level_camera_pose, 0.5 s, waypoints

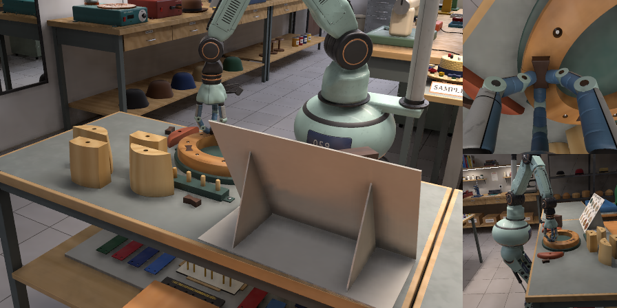R -49 525 1423, 2 100 -1, -19 0 -98, 12, tips 0 -13 146, 13 8 146, -12 7 146. Base. Camera 591, 1 39 92, 100 -2 0
R488631606502600499481500402012t500500500i500500500m500500500 B500500500

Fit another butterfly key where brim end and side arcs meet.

R488631606502600499481499402018t500496500i503502500m497502500
